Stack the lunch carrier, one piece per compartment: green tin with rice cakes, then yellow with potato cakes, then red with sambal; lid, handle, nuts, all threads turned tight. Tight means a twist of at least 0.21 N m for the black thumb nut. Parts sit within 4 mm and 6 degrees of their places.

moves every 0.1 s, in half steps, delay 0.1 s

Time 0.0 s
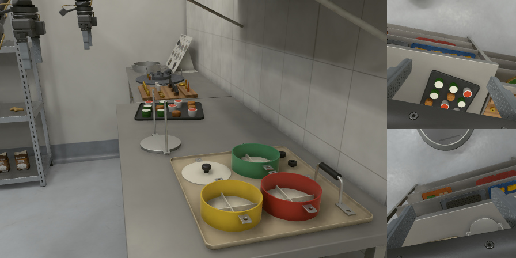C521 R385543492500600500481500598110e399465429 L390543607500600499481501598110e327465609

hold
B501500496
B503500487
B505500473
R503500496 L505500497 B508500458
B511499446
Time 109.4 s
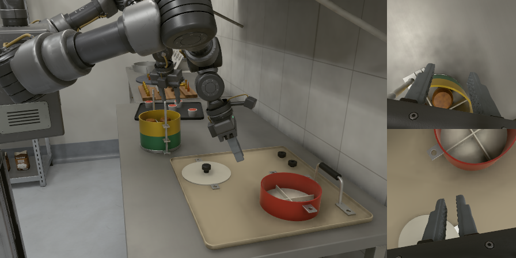C521 R538600451540591497493500400015e500506403 L482589558511594532595500468048e440491573

R598518446500470500500e493552437 L536516607502480499500
R595516448502470499500e493548450 L534516604502480499500
R591516450501474497500e495542464 L535514605502478499500
R583514456501476497500e499524485 L537514604500478500500
R565510469499482498500e501514497 L534516599500480500500
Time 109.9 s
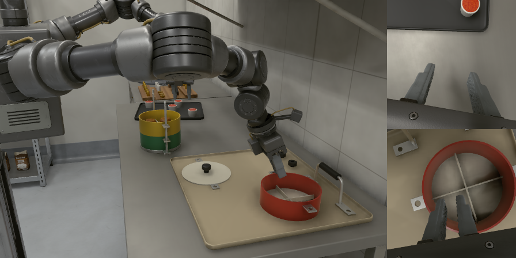C521 R562605438540592507517500402015e499519388 L492593585504594534599500486048e439498583

R544506480499486498500 L531514592500482500500
R519502493 L522510570502486499500
L514506545501492497500
L505502520501496497500
hold
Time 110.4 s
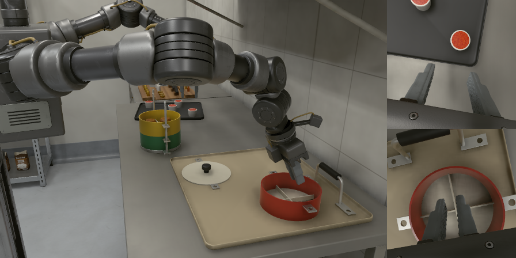C521 R570606434540591510525499403015e500521388 L498596603500594534600500499048e441506586

R500500500
L502500499
hold
hold
R498520501
R498542501503500501500
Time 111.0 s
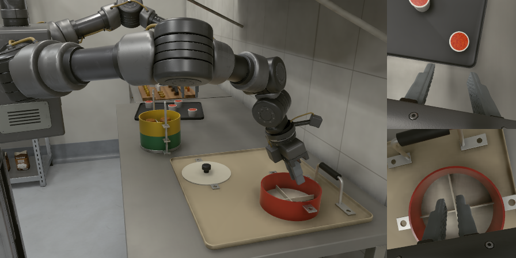C521 R570606434540591510525499403015e500522388 L498596604501594534600500499048e442506586

R500558500
R501556497
R499544498
R498528501
R498514501
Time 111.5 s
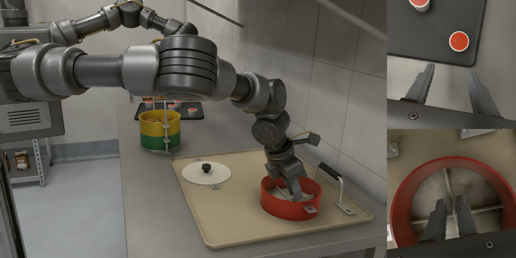C521 R570619434539591511525500403015e501529389 L498596604501594534600500499048e442506586

hold
R500500500
R500500500500500500484
hold
hold
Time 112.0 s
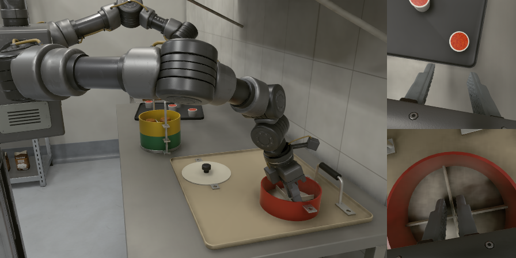C521 R570621434539591511525500403014e501530389 L498596604501594534600500499048e442506586

hold
hold
hold
R500474500
R498446501
R492412506 L498498501
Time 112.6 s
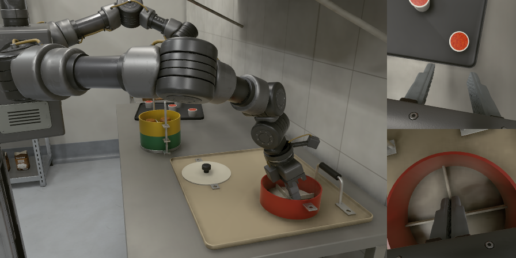C521 R570616434539591511525500403002e500527388 L498596604500594534600500499048e441506586

R482396513e487436491
R462398531e486436494
R438416547
R421442560498498501500
R414458568
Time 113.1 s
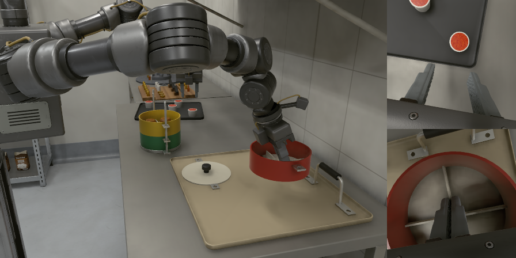C521 R560595441540591511525500403002e498516387 L498596604501594534600500499048e441506586

R410468570
R406468572500498500500
R405468573501496502500e504464538
R406468572e504458552
R408470571e504456561
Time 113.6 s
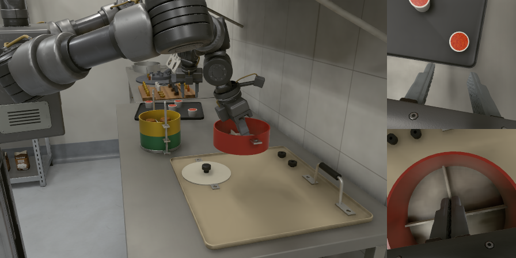C521 R538587458539591512527500404002e498508392 L498596604501594534600500499048e441506586

R406470572500498500500e502456571
R407468574500496500500e494442581
R407468574e486430592
R409468573e481434595
R410470575498498501500e478444598
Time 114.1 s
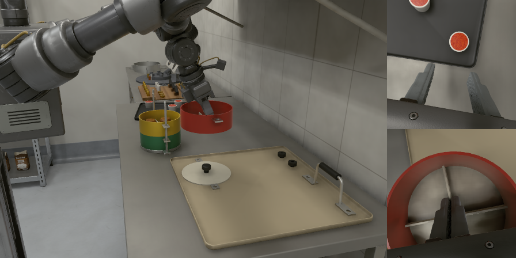C521 R515579476539591512529500404002e497494411 L498596604501594534600500499048e441506586

R413470576e472448599
R416468578501496502500e453438602
R415468581e445436600
R418468582e445450595
R421468587500498500500e446464592
